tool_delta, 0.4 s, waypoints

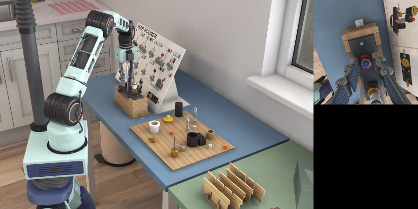R -144 876 1861, 0 100 1, 85 0 53, 29. Base. Camera 1001, 0 48 88, 100 -1 0

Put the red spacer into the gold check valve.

R500500510499500500494 B500500500
